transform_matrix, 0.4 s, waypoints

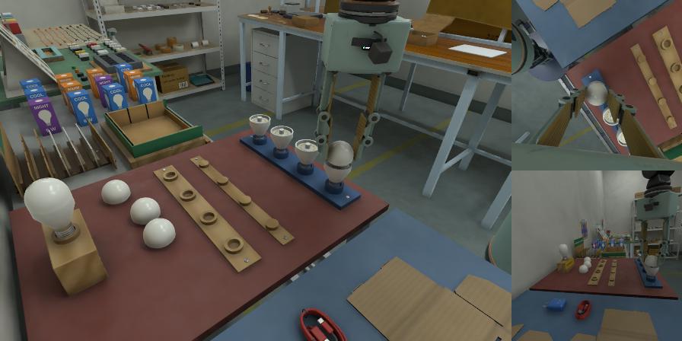R 341 -409 121, 1 0 -100, 77 -64 1, 54. Base. Camera 813 -87 436, -51 -65 -57, -79 61 0
matrix: 0.643 0.766 0.009 0.341 0.766 -0.643 -0.005 -0.409 0.002 0.010 -1.000 0.121; gripper: 0.054
base: 0.000 0.000 0.000

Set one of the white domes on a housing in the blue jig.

matrix: 0.647 0.762 0.007 0.341 0.762 -0.647 -0.006 -0.409 0.000 0.010 -1.000 0.117; gripper: 0.052
